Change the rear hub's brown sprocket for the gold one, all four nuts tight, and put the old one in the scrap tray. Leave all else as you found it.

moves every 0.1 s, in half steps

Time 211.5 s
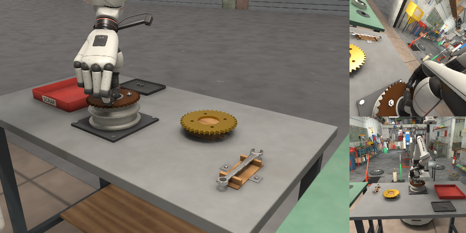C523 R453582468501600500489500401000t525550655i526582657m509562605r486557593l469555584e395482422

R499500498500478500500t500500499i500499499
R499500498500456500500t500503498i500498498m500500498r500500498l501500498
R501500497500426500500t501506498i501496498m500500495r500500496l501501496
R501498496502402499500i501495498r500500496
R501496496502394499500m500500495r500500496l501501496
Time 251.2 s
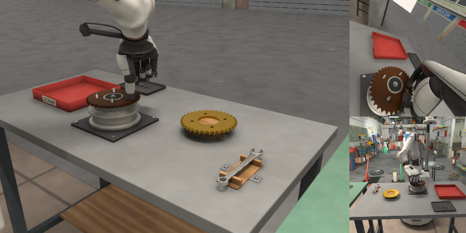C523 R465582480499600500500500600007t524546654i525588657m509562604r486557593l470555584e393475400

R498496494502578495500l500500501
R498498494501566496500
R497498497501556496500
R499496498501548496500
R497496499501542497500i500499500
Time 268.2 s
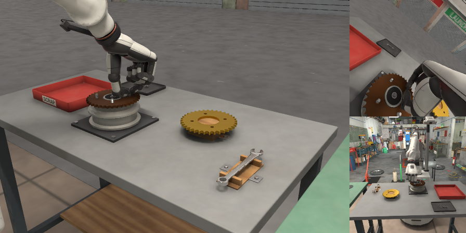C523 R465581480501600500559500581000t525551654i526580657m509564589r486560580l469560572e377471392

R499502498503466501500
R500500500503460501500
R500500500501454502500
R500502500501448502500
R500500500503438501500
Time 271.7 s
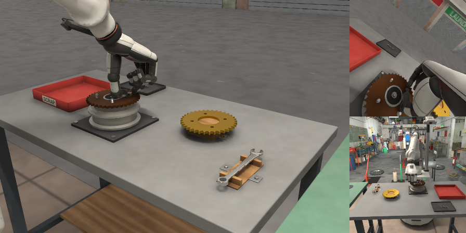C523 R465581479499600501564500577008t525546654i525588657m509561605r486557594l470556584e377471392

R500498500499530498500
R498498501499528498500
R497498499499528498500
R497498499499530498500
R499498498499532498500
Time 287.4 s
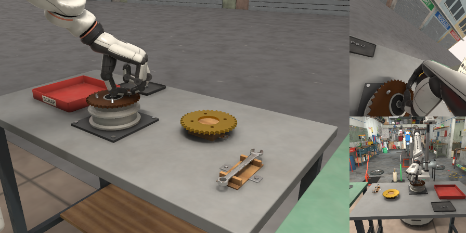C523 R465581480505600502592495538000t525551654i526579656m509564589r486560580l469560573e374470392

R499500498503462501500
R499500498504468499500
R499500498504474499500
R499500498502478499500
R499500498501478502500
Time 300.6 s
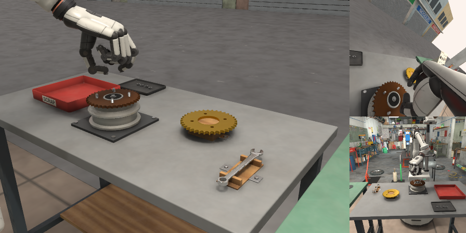C523 R455564476512599502599488509010t524544654i525590657m509562605r486557593l469555585e367470382

hold
hold
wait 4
Rt500498503i500504502m500501502
Rt500481514i499521505m499506516r499500508l501500502
Rt499449519i497557505m497540547r497515540l501499520
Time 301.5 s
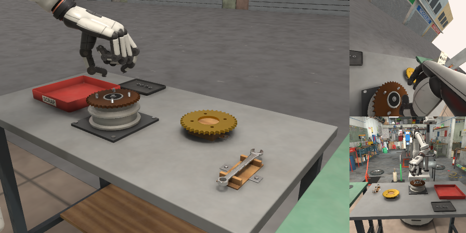C523 R455564476512599502599488509019t524539659i524596659m509563609r486557595l470555585e367470382

Rt495420502i502578494m495586549r494563563l495531558
Rt496427484i506564488m496610525r494614544l488591554
Rt498454477i505531489m500584497r496610509l484621509
Rt501482485i504516491r502567486l491588478
Rm502513494r503522489l499535476
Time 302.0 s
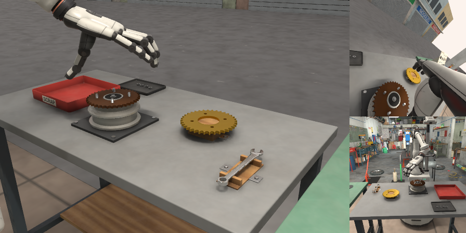C523 R455564476512599502599488509136t521449652i529681650m505682650r481681646l455672625e367470382

R499500498t501497496r503508495l500511487
Rm500502499
R499512504t500505502i500495506m500495506r500496506l502496505
R498534513t500510509i500489512m500489512r500488512l504489513
R499554520t500512511i500488512m500488512r500487512l504489513
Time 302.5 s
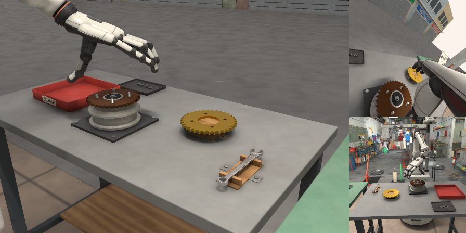C523 R455569478512599502599488509136t521454655i529677656m506678657r482677652l459670627e368470384

R499560520t500512510i500488510m500489510r500489510l502495505
R498554513t500505505i501494505m500494505r500496504l501497503
R498542507t500502502i501496503m500496503r500497503
R500528500i500499501
R499522498t500501500
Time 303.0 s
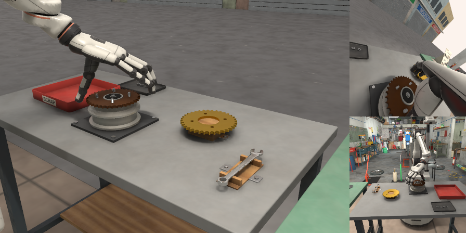C523 R455581481512599502599488509136t521462663i530668663m506669665r483670659l460666632e372470392

R499514498t500502500
Rt500501500i500498501m500499500
Rt500501500i500500501m500501500
Rm500501500
Ri500501500
Rt501505503i500494504m500495504r500495504l500494505
Ri500493505
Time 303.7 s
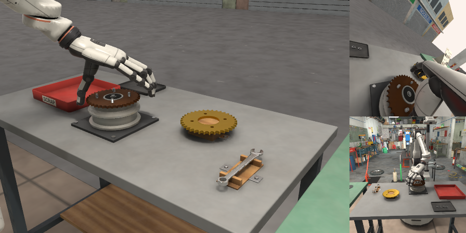C523 R455583481512599502599488509136t521466664i530667665m506668665r483669660l460664633e373470393

Rm500494504r500495504l500495504
Ri500494504m500494504r500495504l500496503
Ri500494504m500495504r500495504l500497503
Rt500501501i500494504m500495504r500495504l500497503
Rt500503502i500494503m500495503r500494503l500496503
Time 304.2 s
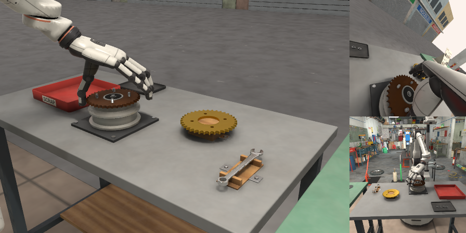C523 R455583481512599502599488509136t521470667i530657672m506659672r483660667l460657639e373470393

Rt500504503i500494503m500494503r500494503l500495504
Rt500504503i500495503m500494503r500494503l500494504
Rt500504503i500496503m500495503l500492505
Rt500506503i500495502m500495502r499496503
Rt500501500i500494502m500495501r499496502l500496503
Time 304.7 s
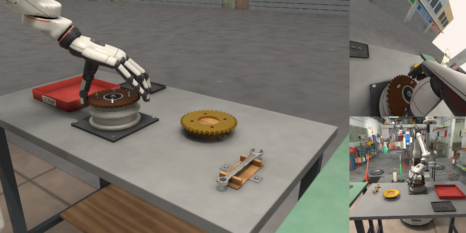C523 R455583481512599502599488509136t521476671i529645678m506650677r482652672l460645647e373470393

Ri500494501m500495501r500495501l500498501
Ri501501500r500494500l500496502
Ri501504498m500494500r500495500l500495502
Rr500494500l500495502
Rm500495500r500494500l500495502
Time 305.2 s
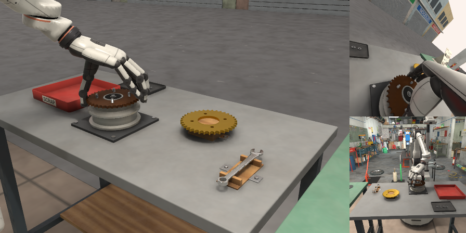C523 R455583481512599502599488509136t521475670i530642679m506642677r482642672l462633653e373470393

Rm500494500r500494500l499493503
Rm500494500r500494500l499494502
Rm500499500r500494500l499495501
Rt500509503i499500500m500498501r500501500l500511495
Rt500519505i500495501m500495500r500502500
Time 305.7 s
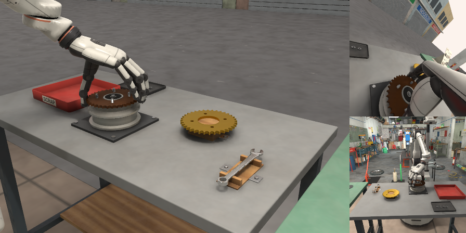C523 R455583481512599502599488509136t522477671i530642679m506639678r482637672l461631653e373470393

Rt500526506i500491502m500492500
Rt499522504i500489502m500491500
Rt499519503i499487503m500488500r500498501
Rt498517503r500496501
R504502499r500495501
R499500498
R497496499
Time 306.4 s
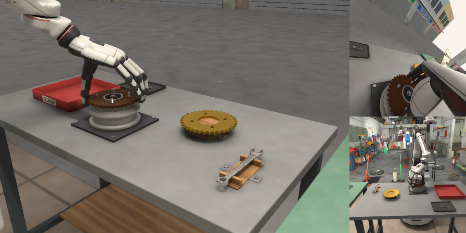C523 R454582481512599502599488509136t522481673i530644678m505642678r482638673l461638650e372470392

R499494498
R499490498
R499486498t496517502i499485503r501497500
R502486499
R502490499
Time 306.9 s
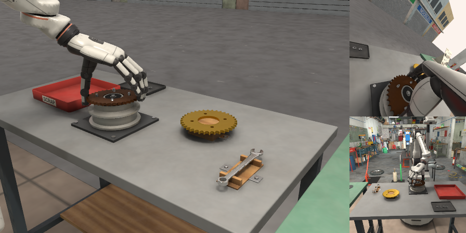C523 R454581481512599502599488510136t523482674i530643679m505643678r482638673l461638650e372470392

Rt495515502m502485501r501496501
hold
hold
R499490498
R499486498
R499482498
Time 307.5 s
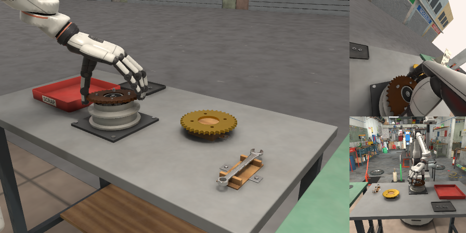C523 R454580481512599502599488509136t522482674i531641679m506643678r482638673l461638650e372470391

R499480498t495515502
R501480497t500519503i500495501m499494500r500499500
R508482497t500516502
R508472497
R508466499
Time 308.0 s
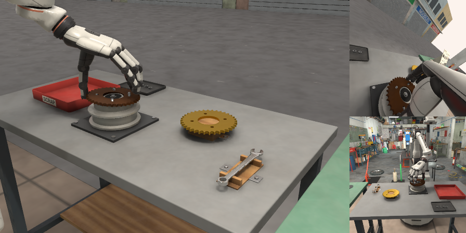C523 R452575481513599502599487509120t524487675i529626682m505631679r482635673l461638650e370470389

Ri500506499
R508494497t498524506i500494497m500489499r500499500l500497502
Rt500518504i500491497m500486499l500492504
Rt499497499i500513497m500500499r500500499l499506497
Rt499485496i500519497m500501500r500497499
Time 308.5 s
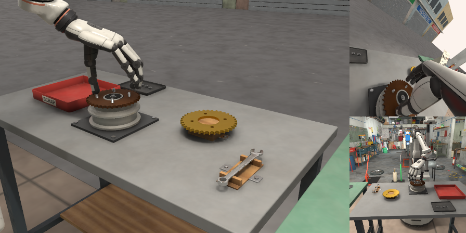C523 R454572481512599502599488509085t522513681i529620680m505620678r482634673l461634653e370470388

Rt499484496i500510498m500497500l500506497
Rt500497498i500501498m500495500r500495500l500497501
R499500498t500504500i500496500m500495500r500495500l500494503
Rt500506500i500495500m500495500r500495500l499494503
R499500498t500507500r500495500l499494502
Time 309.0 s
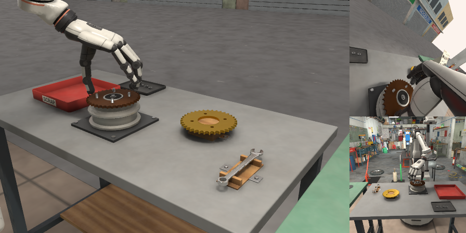C523 R453573481512599502599488509104t521501676i529635678m505619678r482629673l461632653e370470388

Ri500496500m500495500r500495500l500496502
Rt500505500i500496500m500495500r500495500l500496500
Rt500506500i500495500m500495500r500495500
Rt500506500m500495500r500495500l500496500
Rt500506500i501495500m500495500r500495500l500495500
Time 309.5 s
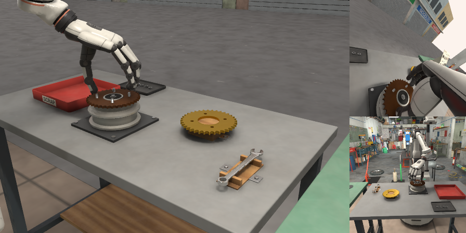C523 R453573481512599502599488509085t521511676i529626678m506610678r483620672l461623655e370470388

Rt500505500i501495500m500495500r500495500l500494500
Rt500505500i500495500m500495500r500495500l500495500
Rt500505500i500495500m500495500r500495500l500495500
Rt500505500i500495500m500495500r500495500l500495500
Rt500500501i500495500m500495500r500495500l500495500
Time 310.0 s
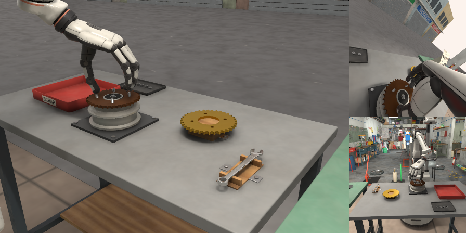C523 R453573481512599502599488509072t521517676i530618678m506602678r483612673l461614655e370470388

Rt500499500i500495500m500495500r500495500l500495500
Rt500499500i500495500m500495500r500495500l500495500
Ri500495500m500495500r500495500l500495500
Ri500495500m500495500r500495500l500495500
Ri500495500m500495500r500495500l500495500
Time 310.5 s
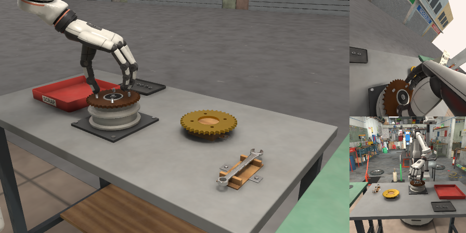C523 R453573481512599502599488509066t521516677i530611678m506595678r483605673l461607655e370470388

Ri500495500m500495500r500495500l500495500
Ri500495500m500495500r500495500l500495500
Ri500495500m500495500r500495500l500495500
Ri500495500m500495500r500495500l500495500
Ri500495500m500495500r500495500l500495500
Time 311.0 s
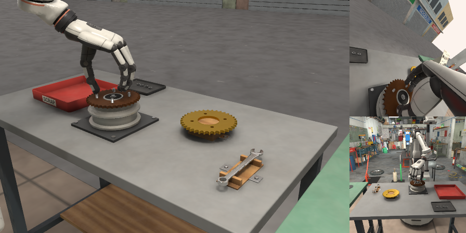C523 R453573481512599502599488509057t521516677i530602678m506586678r483597673l461598655e370470388

Ri500495500m500495500r500495500l500495500
Ri500495500m500495500r500495500l500495500
Ri500495500m500495500r500495500l500495500
Ri500495500m500495500r500495500l500495500
Ri500495500m500495500r500495500l501495500
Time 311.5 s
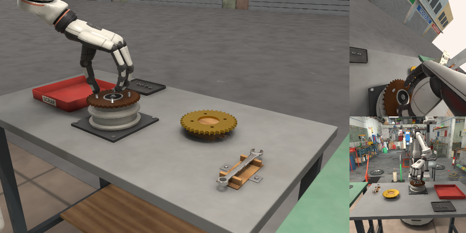C523 R453573481512599502599488509049t521516677i530594678m506578678r483589673l460590655e370470388

Ri500495500m500495500r500495500l501495500
Ri500495500r500495500l500495500
Ri500495500r500495500l500495500
Ri500494500r500495500l500495500
Ri500494500r500495500l500495500
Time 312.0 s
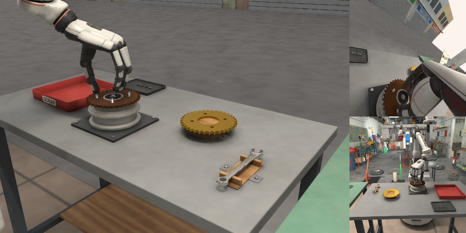C523 R453573481512599502599488509043t521516677i530587678m506573678r483582673l461583655e370470388

Ri500494500r500495500l500495500
Ri500494500r500495500l500496500
Ri500494500
Ri500494500
Rt500508500
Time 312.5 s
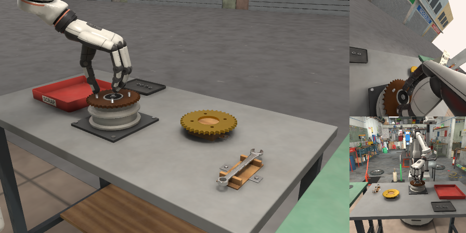C523 R453573481512599502599488509038t521516677i530577679m506573678r483574673l461577655e370470388

Rt501524499i500495498m500497499
Rt500513500i500497500m500499500
Rt501521498i500495498m500498499r500496500l500496500
Rt501529495i499492497m500497498
Rt502536493i499489495m501495497
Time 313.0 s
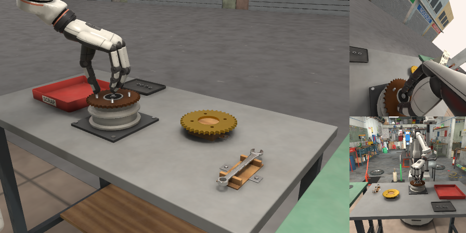C523 R452573481511599502599488509027t521521677i530569676m506571677r483571673l460574655e370470388

hold
hold
hold
hold
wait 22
R513494500t502531494
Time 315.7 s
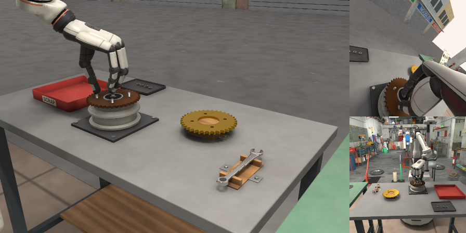C523 R452573481511599502599489509018t522525677i529562673m507567675r483570673l461573655e370470388

R513488500t501522497i501512504m499512503r498511503l497510502
R513482500t501488502i502554508m498553507r496551504l491545502
R511482500t500453493i501586499m499583498r496582494l493576488
Rt502431487i500588486m500584486r499576487l503576476
Rt501451485m501551484r504544486l508544479
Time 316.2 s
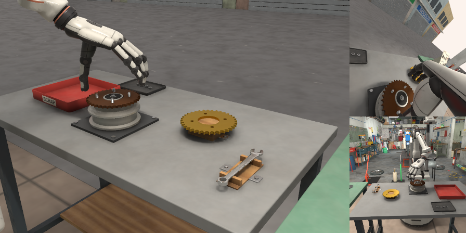C523 R454571481512599502599488509136t523485674i530644675m505646675r479647670l453646647e370470387

Rt498480490l506518487
Rt498495496i500507496m500506497r502510494l502507494
hold
Rt499493496i500507494m500507494r500511493l500506494
Rt501489491i500512490m500510491r501508493l497511488
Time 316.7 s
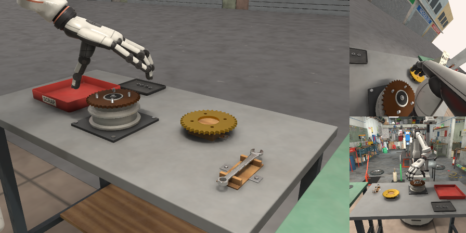C523 R453571481512599502599488509136t520461662i530671661m506671662r482672657l460666631e369470387

Rt501485487i499512488m500513486r501510489l496515483
Ri500511488m500509490
Rt500494494m500508492r500508492
Ri500504496r499507494
hold
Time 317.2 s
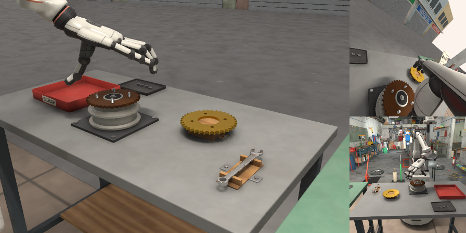C523 R453571481512599502599488509136t521448649i530684647m506685648r482684645l456679616e369470387

hold
Rr500501499
R502512499t500506504i500494506m500494506r500495506l502494507
R504536499t500509510i500489512m500489512r500489512l504489513
R504550499t500512512i500488512m500488512r500488512l503488513
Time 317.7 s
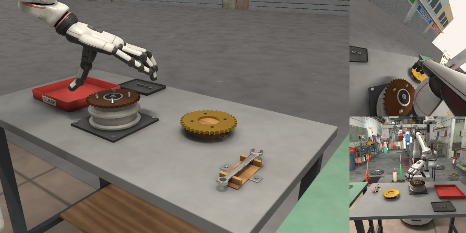C523 R454576481512599502599488509136t521455656i530677655m506678657r482678652l459669628e370470389

R504548499t500511510i500488511m500489511r500489510l501495505
R501534497t500505504i500494505m500495505l500498502
R499524498i500496503m500496503
R499514498i500499501
Rt500501500l500501499
